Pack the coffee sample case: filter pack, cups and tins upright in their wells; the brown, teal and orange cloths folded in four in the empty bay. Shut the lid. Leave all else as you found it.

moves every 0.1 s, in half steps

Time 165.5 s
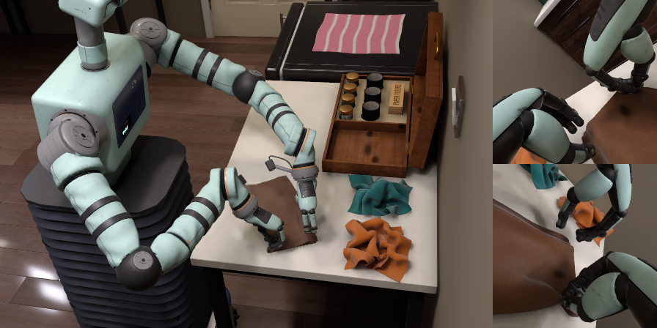C539 R490768508499600500593501462000t511537602i517544604m504544604e424724457 L512761515500600500485500599024t513479604i517443605m503442606e482716606

R498498501
hold
L496498502
L496502502
L498508501
L499516503
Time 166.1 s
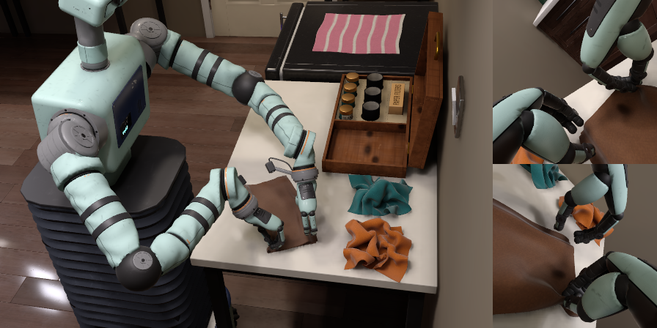C539 R490768508499600500593501462000t511537602i517544604m504544604e423724457 L512763515500600500485500599024t513479604i517443605m503442606e481716605

L497520504
L496520502
L499516503
L499510503
hold
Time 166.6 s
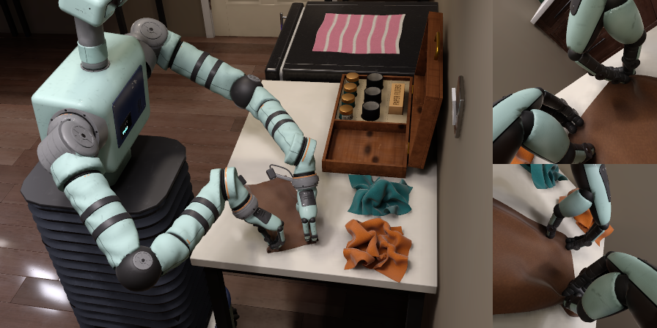C539 R490768508499600500593501462000t511537602i517544604m504544604e423724457 L512768515500600500485500599024t512479604i517443605m503442605e480719605

hold
L498498501
Li500499500
L496500502t500501500m500499500
hold
L499500503
L499502503m500499500
Lt501501500i501499501
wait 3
R498496501 Li500498500
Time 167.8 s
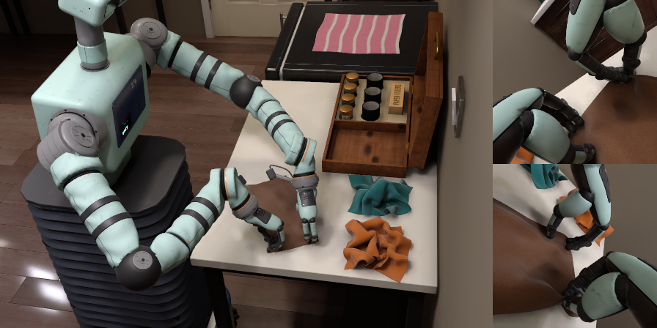C539 R490768508499600500593501462000t511537602i517544604m504544604e424724457 L512768515500600499485501599025t513479604i518443606m503442605e480719604

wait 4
Li500499500
Lt501490498i500506498m500503499
Lt502480494i499513496m500506498
Lt503474490i499517494m500509497
Lt502478490i499515495m500508497
L497500504t502485493i500511496m500506498
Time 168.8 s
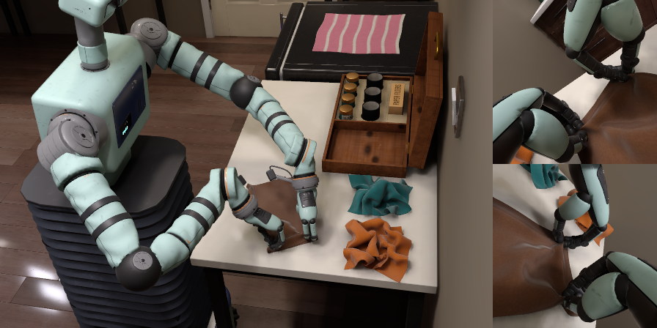C539 R490768508499600500593501462000t511537602i517544604m504544604e423724457 L512769515500600500485500599000t514464600i517452602m503450602e480719604

L497500504t502485493i500512496
Lm500504500
L498502501t501487495i499511497
Lt500490496i499509497
Lt500493498i500507498m500502500
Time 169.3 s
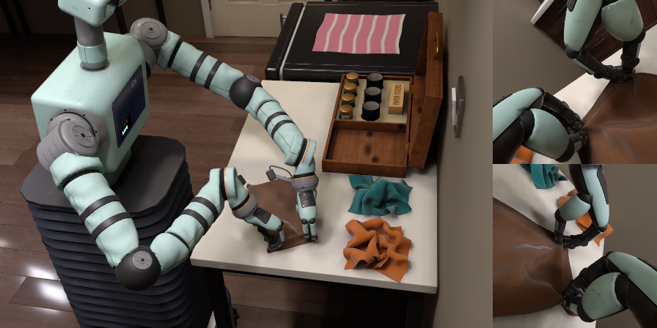C539 R490768508499600500593501462000t511537602i517544604m504544604e423724457 L512769515500600499485501599000t514465601i517453603m503452603e480719604

L499504503t500496499i500505499m500501500
Lt501490497i500508498m500502500
Lt501488496i499509497m501503499
L497502504t502481491i499514494m501506498
Lt502479489i499516493m501507497
Lt503478488i500517492m500507497
hold
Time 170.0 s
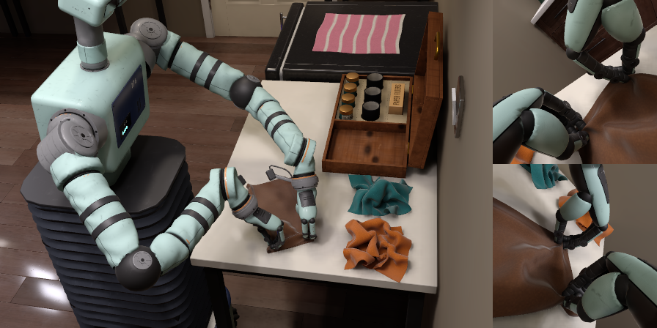C539 R490768508499600500593501462000t511537602i517544604m504544604e423724457 L512768515500600499485501599000t515465602i520453604m504454603e480719604

hold
Lm500507497
Li497517492
Lt502478488
R499494503 L499498503t502477488
R499488503 L497492504
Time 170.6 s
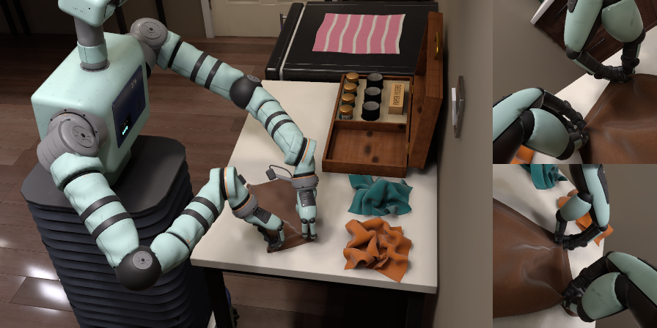C539 R490767508499600500593501462000t511537602i517544604m504544604e424724457 L512768515500600500485500599000t515464602i520453604m503454604e480719604

R497480504 L498482505i496518492
R496472506 L496470506
R496468509 L495464507m501507497
R496468509 L496462509501500502500t501476487i496518491
R497466508 L496462509m500508496
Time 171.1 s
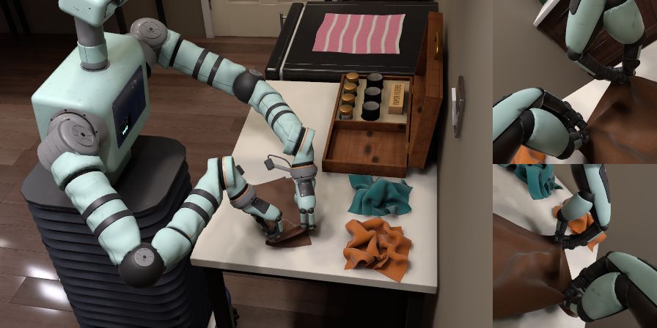C539 R490760509499600500593501462000t511537602i517544604m504544604e425722456 L512760516500600500485500599000t515465602i520453605m504455604e482716607

R497466508 L496464509i496519491
R496466509 L496466509
R496468509 L496466509
R496474509 L497472508t502475487
R496480506 L496482506
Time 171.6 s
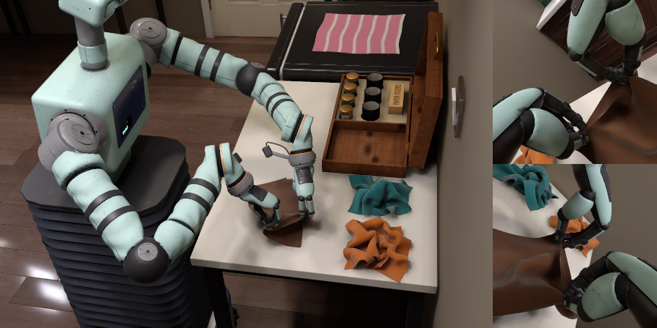C539 R489752511499600500593501462000t511537602i517544604m504544604e428719457 L511752518500600500485500599000t515465603i519453605m503455604e484713610

R497488504 L498488505
Li497520490
hold
hold
hold
R499488507 L497488508
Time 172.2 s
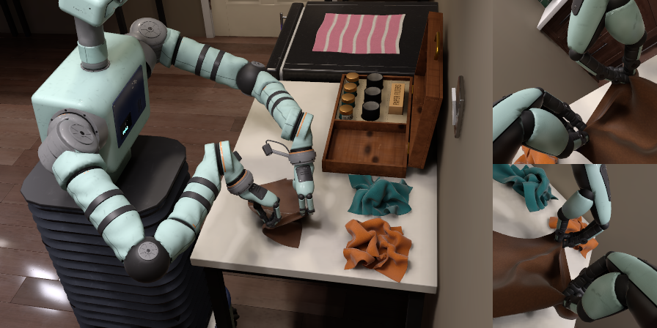C539 R489752511499600500593501462000t511537602i517544604m504544604e429718457 L511752519499600500485500599000t514464603i518453605m503455604e484712610

R500476513500496500500 L498478514502498499500
R502464521500494500500 L499464525500494500500
R502454526499494498500 L500454531500494500500
R504448529500492500500 L500450536500494500500
R504448529500492500500 L500448536500494500500
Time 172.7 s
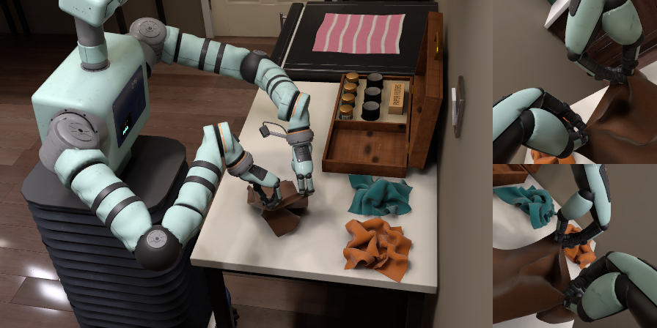C539 R490741517500600500595500468000t511537602i517543604m504544604e435713459 L512741526500600500480500598000t514464603i518453605m503455604e487708617

R504448529500492500500 L500448536500494500500
R504446529500492500500 L500446536500492500500
R507446526500490500500 L502446535501490502500
R512446523500486500500 L505446536501488502500
R515444521500480500500 L506446533500484500500
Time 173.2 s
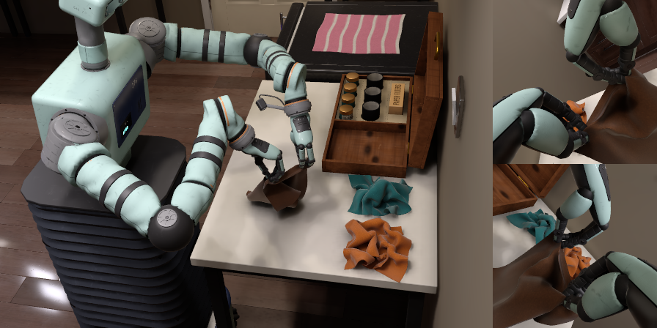C539 R493727524500600500598500478000t511537602i517543604m504544604e443704463 L513726536500600500470500596000t514464603i518453605m503455604e490700626

R518444518500476500500 L507446532500480500500
R521446514500474500500 L507444532501478502500
R522446513500474500500e513494516 L507444532501476502500
R523446515502474499500e514496518 L507446532502476499500
R523446515502474499500e516492519 L507448532502476499500
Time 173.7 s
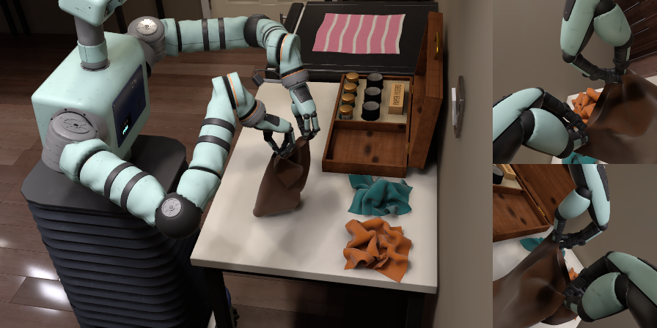C539 R500712528499600500600501503000t511538602i517543604m504545604e447699466 L516712544500600501450499587000t514464603i518453605m503455604e491689634

R529450512499474498500e517494520 L510450529500474500500
R533452508499472498500e516496523 L513452525500470500500
R537460506502472499500 L513458520500470500500
R539466502502472499500m500491496 L513464516500470500500
R538468501499474498500 L513468516502470499500
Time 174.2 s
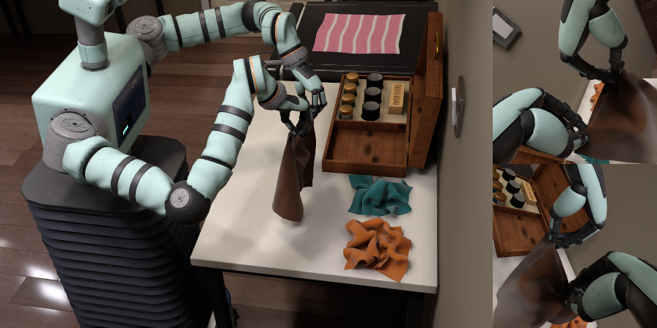C539 R511701530499600500595501530000t510538602i517542604m504545604e451697472 L520701550500600500428500569000t514464603i518453605m503455604e490679637

R535470502499476498500 L512470514502472499500
R526478502501480497500 L507476510500480500500
R517484503501488497500 L504484507500486500500
R507492501499494498500
hold
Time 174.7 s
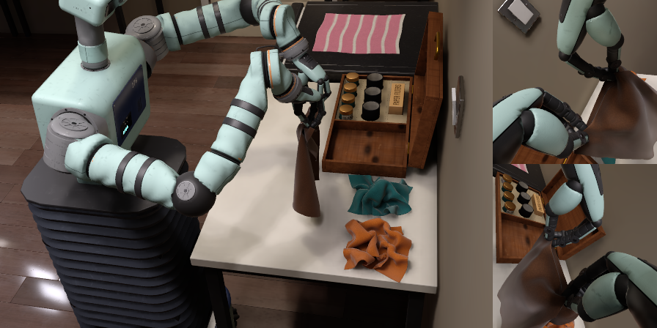C539 R517697530499600500591501542000t510538602i517542604m504545604e454695477 L522697552499600500419499558000t514464603i518453605m503455604e490673636

R496496500
hold
hold
L498496501
hold
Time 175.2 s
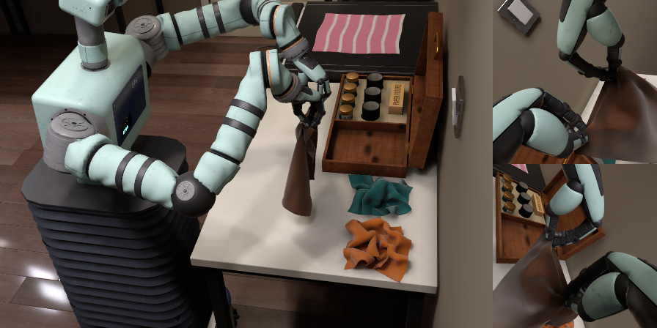C539 R516697530500600500591500542000t510538602i517542604m504545604e454695477 L522697552499600500419499558000t514464603i518453605m503455604e490673636

hold
hold
hold
hold
hold
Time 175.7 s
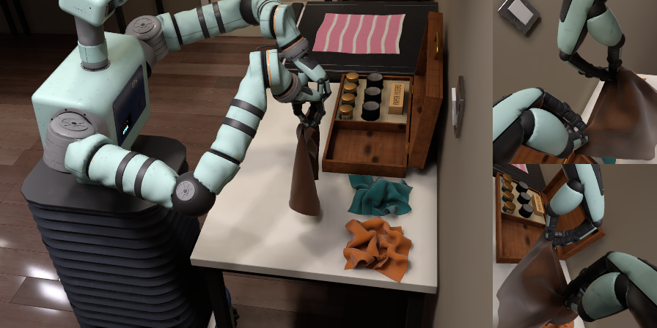C539 R516697530500600500591500542000t510538602i517542604m504545604e454695477 L522697552499600500419499558000t514464603i518453605m503455604e490673636

hold
hold
hold
hold
hold
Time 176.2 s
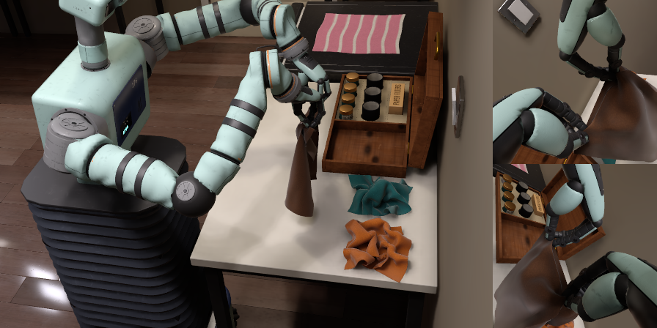C539 R516697530500600500591500542000t510538602i517542604m504545604e454695477 L522697552499600500419499558000t514464603i518453605m503455604e490673636

hold
hold
hold
hold
hold
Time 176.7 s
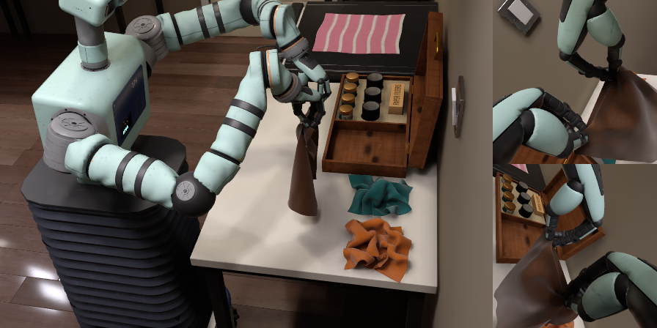C539 R516697530500600500591500542000t510538602i517542604m504545604e454695477 L522697552499600500419499558000t514464603i518453605m503455604e490673636

hold
hold
hold
hold
hold
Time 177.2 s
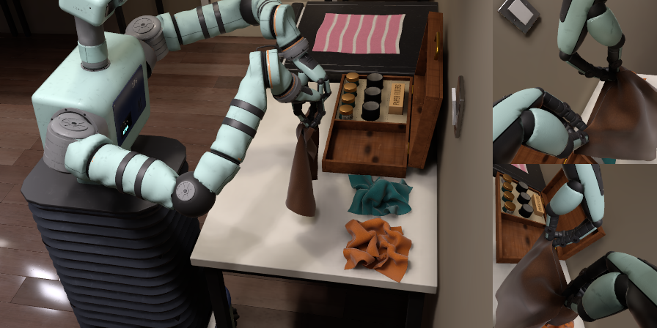C539 R516697530500600500591500542000t510538602i517542604m504545604e454695477 L522697552499600500419499558000t514464603i518453605m503455604e490673636

hold
hold
hold
hold
hold
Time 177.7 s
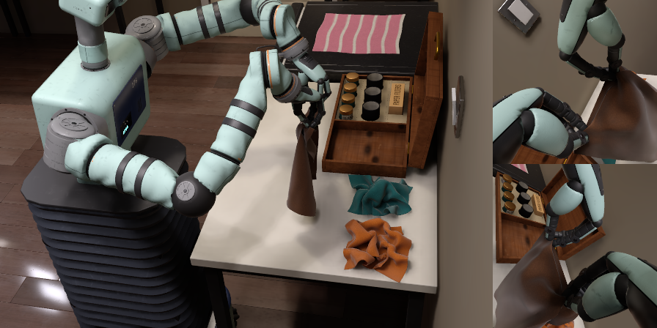C539 R516697530500600500591500542000t510538602i517542604m504545604e454695477 L522697552499600500419499558000t514464603i518453605m503455604e490673636

hold
hold
hold
B500501500
B501508500
B503519500
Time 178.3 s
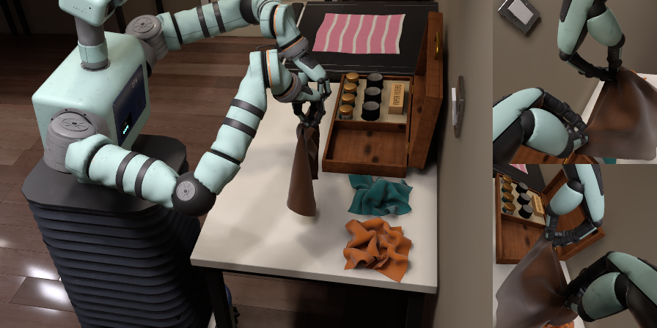C539 R517697531500600501591500542000t510538602i517542604m504545604e455695478 L522697553500600501419499558000t514464603i518453605m503455604e490673638

L500498509 B505532500
B506543500
B507551500
B509557501
B509560501
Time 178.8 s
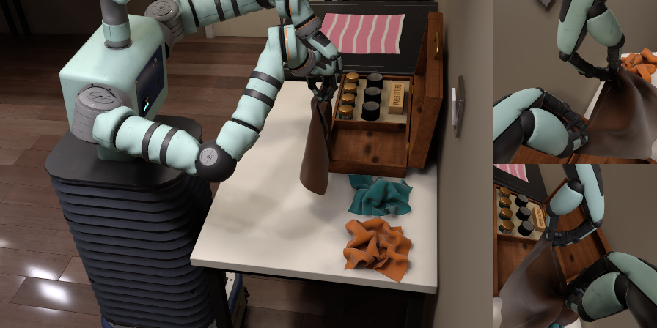C539 R528697558500600500591500542000t510538602i517542604m504545604e464695501 L533697580499600500419499558000t514464603i518453605m503455604e500673661

B509560500
B508556500
B507550501
B506542501
B505531500
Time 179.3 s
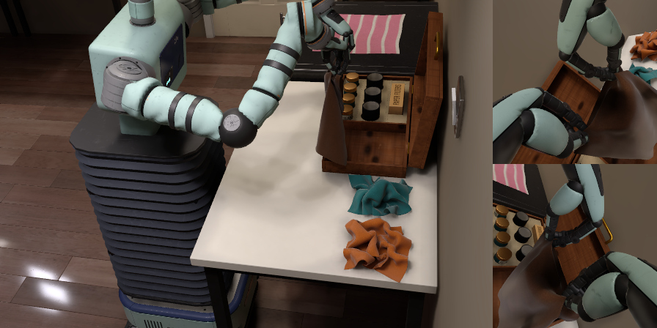C539 R538697585500600499591501542000t510538602i517542604m504545604e475695528 L544697607499600500419499558000t514464603i518453605m503455604e511673688

B503519500
hold
hold
hold
hold
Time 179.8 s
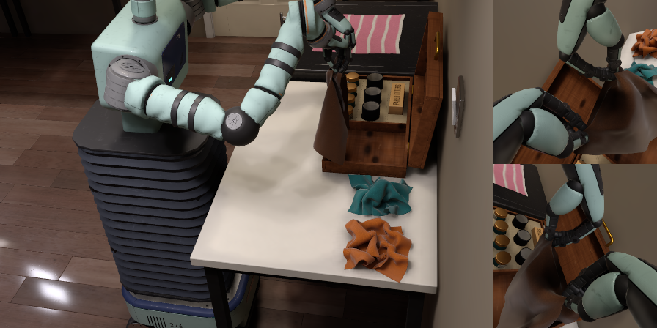C539 R539697586500600500591500542000t510538602i517542604m504545604e477695533 L544697608500600501419499558000t514464603i518453605m503455604e512673693

hold
hold
hold
hold
hold
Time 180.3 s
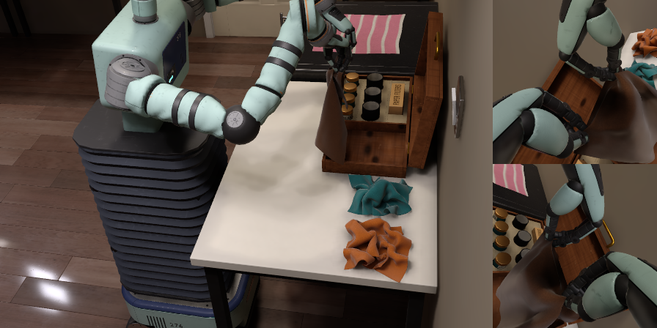C539 R539697587500600500591500542000t510538602i517542604m504545604e477695533 L545697609499600500419499558000t514464603i518453605m503455604e512673693

hold
hold
hold
hold
hold
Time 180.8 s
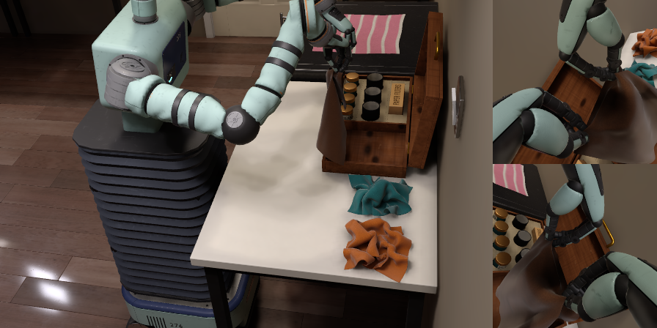C539 R539697587500600500591500542000t510538602i517542604m504545604e477695533 L545697609499600500419499558000t514464603i518453605m503455604e512673693

hold
hold
hold
hold
hold
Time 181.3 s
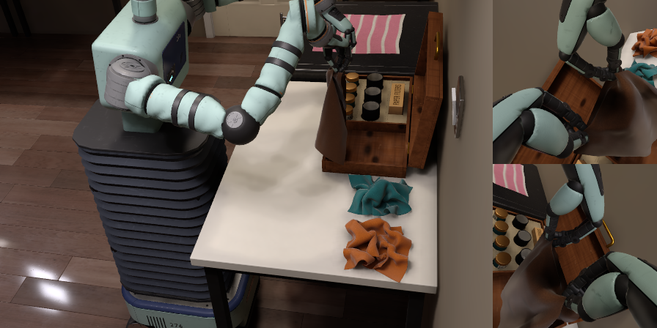C539 R539697587500600500591500542000t510538602i517542604m504545604e477695533 L545697609499600500419499558000t514464603i518453605m503455604e512673693

hold
hold
hold
hold
hold
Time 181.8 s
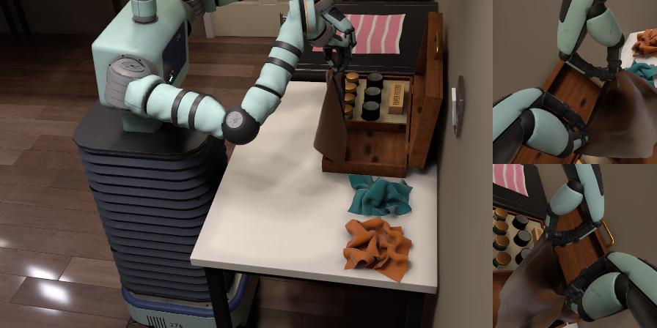C539 R539697587500600500591500542000t510538602i517542604m504545604e477695533 L545697609499600500419499558000t514464603i518453605m503455604e512673693

hold
hold
hold
hold
hold
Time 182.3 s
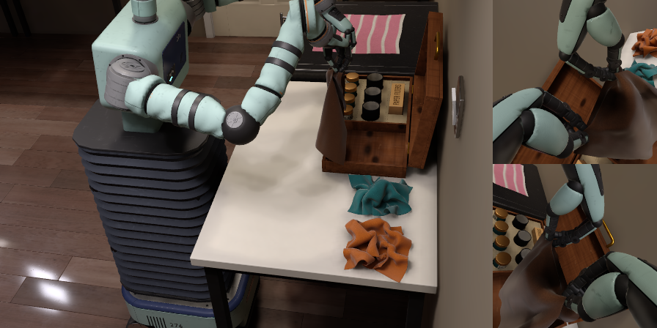C539 R539697587500600500591500542000t510538602i517542604m504545604e477695533 L545697609499600500419499558000t514464603i518453605m503455604e512673693

hold
hold
hold
R491496491500502500500 L494496492500504500500
R482496482500506500500 L490496480500506500500
R474496471500512500500 L483496466500510500500
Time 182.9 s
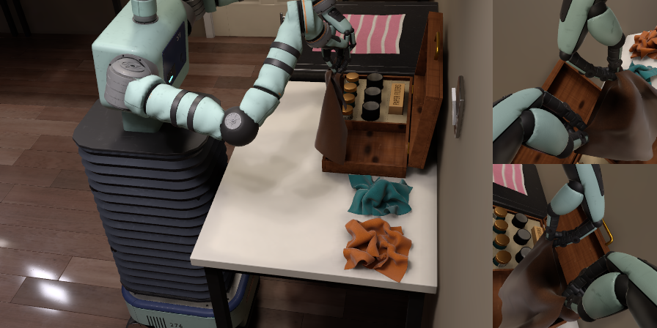C539 R538697585500600500591500540000t510538602i517542604m504545604e476695531 L544697607499600500420499560000t514464603i518453605m503455604e513673691

R468496460500514500500 L477496455499516498500
R464496456500516500500 L476496449499518498500
R464494456500516500500 L476496449500518500500
R464494456500516500500 L476496449500518500500
R464496456498518501500e470496464 L476496449499518498500
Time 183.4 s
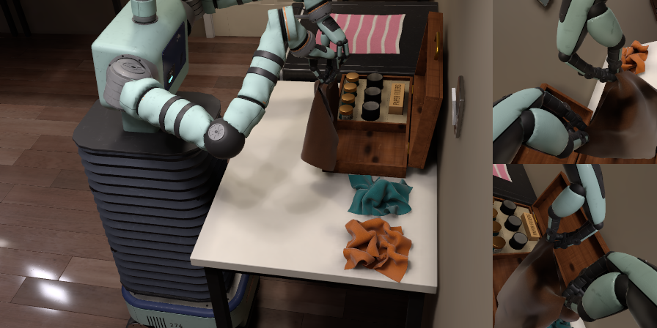C539 R529697573501600500596499526000t510538602i517542604m504545604e468694518 L538697593499600501431499572000t514464603i518453605m503455604e513674680

R464496456499518503500e468496465 L477496451497518499500
R464496456501516502500e466494464 L477496451497518499500
R466498456500516500500e464496465 L481500449499518498500
R470502455498514501500e467498470 L484504447500518500500
R476506454498512501500 L489506447500518500500
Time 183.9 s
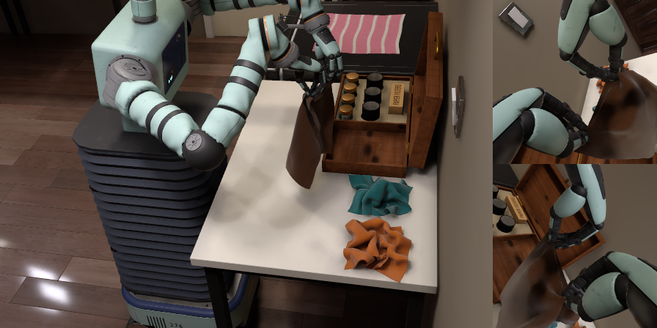C539 R519697560501600500599499511000t511538602i517542604m504545605e457693508 L533697578500600501445499583000t514464603i518453605m503455604e513675668

R482510455500512500500 L492510446497518499500
R484510456500512500500 L493512447497518499500
R483514459499512503500 L492514450499518498500
R479522468498510501500 L491522460499516498500
R476532479500508500500e469528487 L485532472497514499500
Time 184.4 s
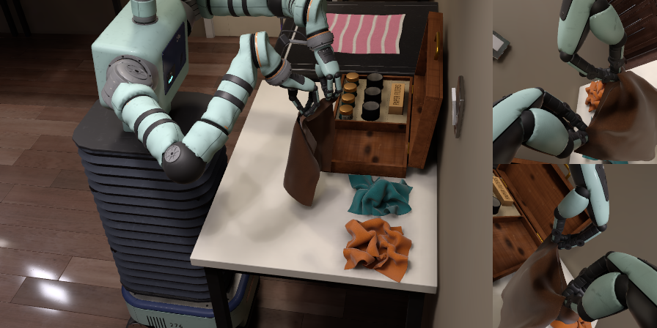C539 R515702548500600500600500500000t511538602i517543604m504545605e447695501 L531702563500600500460499591000t514464603i518453605m503455604e509679654

R477538498500506500500e479534495 L479538495
R478542518 L478542518500502500500
R476544528 L478544527
R476544528 L476544528
R475542526 L474544529
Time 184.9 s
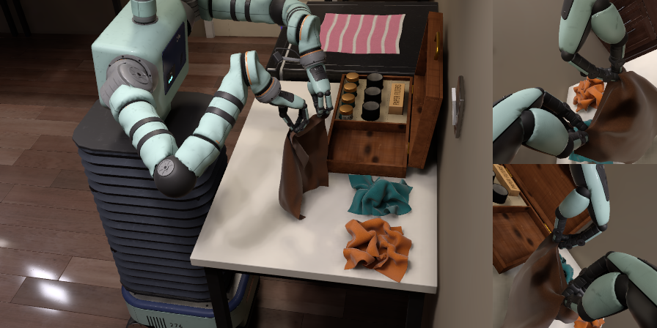C539 R509715551500600500600500497000t511538602i517543604m504545605e442703500 L526715566500600500463500593000t514464603i518453605m503455604e511688660

R475542526 L473542527
R474542529501498502500e494536510 L474542529
R473540532 L475542531
R473540532 L475540531
R473540532500498500500 L473540530
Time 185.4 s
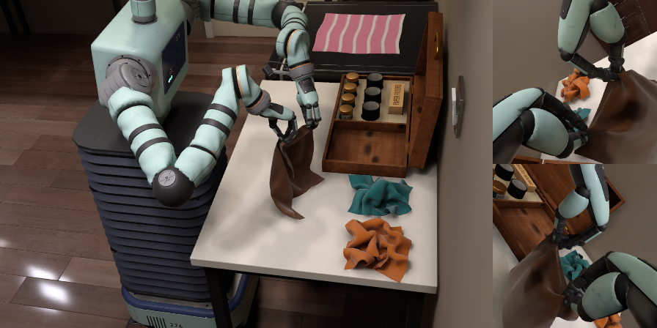C539 R502727559500600500600500498000t511538602i517543604m504545605e439711502 L519728574500600500463500593000t514464603i518453605m503455604e512696668

R474540529 L474540529
R474540529500498500500 L474540529
R473540530500498500500e492540515 L473540530
R473540530e491542518 L473540530
R474540529500498500500 L475540531
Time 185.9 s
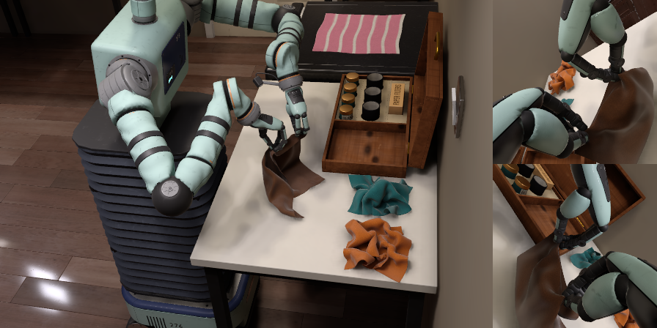C539 R495740566500600500600500500000t511538602i517543604m504545605e437721505 L512740581500600500463500593000t514464603i518453605m503455604e511705676

R474540529 L475542531
R473540530500498500500 L473542530
R473540530 L473540530
R474540529500498500500e481548528 L474540529
R474540529e471564540 L474540529
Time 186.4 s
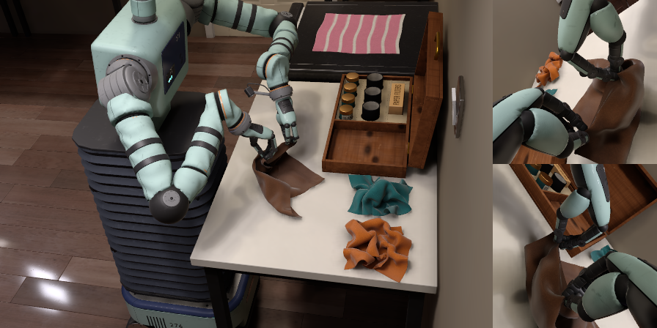C539 R488752574500600500600500502000t511538602i517543604m504545605e432732511 L505752589500600500463500593000t514464603i518453605m503455604e508713684

R473540530500498500500e466558540 L473540530
R473540530500496500500e470538529 L473540530
R473538530500494500500 L474538529
R474534529499494498500 L476536528
R481524521499494498500 L480526522
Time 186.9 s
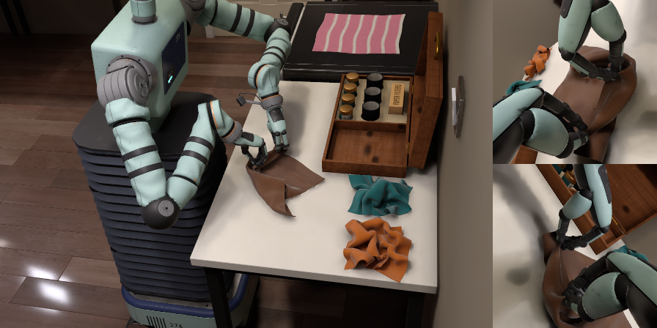C539 R482762581500600500600500506000t511538602i517543604m504545605e424743518 L499762596500600500463500593000t514464603i518453605m503455604e504722692

R487516514 L487516514
hold
R496500502 L496500502
R498498501
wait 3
Rt504514493i499490495m500495497
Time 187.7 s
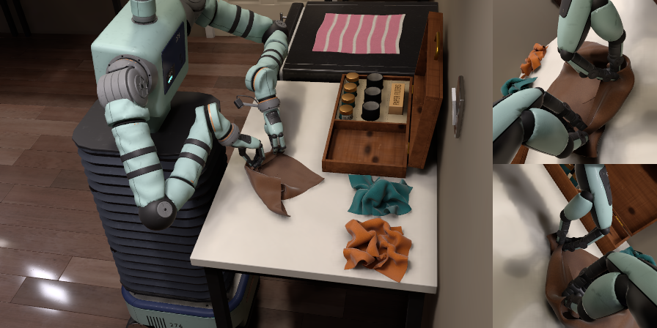C539 R479766584500600500600500508000t511538602i517543604m504545605e423744519 L497766599500600500463500593000t514464603i518453605m503455604e502723693

Rt503498500i500503500m500504500
Rt502486502i501511501m500510500
Rt503484503i502512501m500511501
Rt503485503i501511501
Rt501493501i500505500
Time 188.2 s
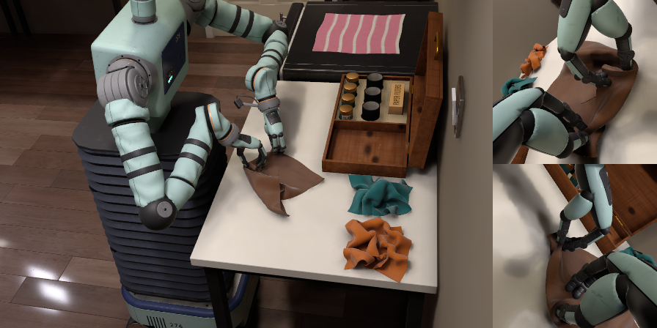C539 R479766584500600500600500508021t513523605i518556605m504556605e423744519 L497766599500600500463500593000t514464603i518453605m503455604e502723693

Rt500498500i500501500
hold
Rt500501500
Rm499500500
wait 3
R500490500
R503482501500498500500e505504509
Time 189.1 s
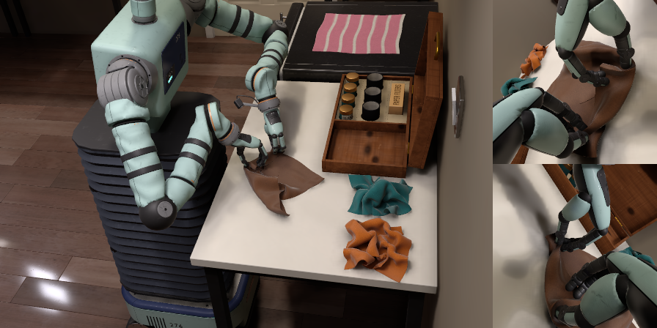C539 R480765584500600500600500508021t513523605i518556605m503556605e423744519 L497766599500600500463500593000t514464603i518453605m503455604e502723693

R506474504m501500500e470550560
R509466509501498497500e425602653
R506466499499500498500e410604728
R507468487496504502500e441560744
R514468484e493516688
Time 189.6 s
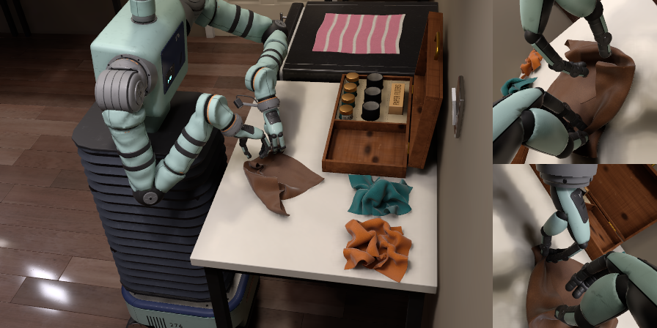C539 R482756583500600501600500508021t513523605i518556605m504556605e409763562 L496766599500600500463500593000t514464603i518453605m503455604e502723693

R532472479497496499500e540498574
R551480472497492499500e567496477
R562486464497490499500e572492430
R566490462499490498500e566482405
R567492464499490498500e559474396
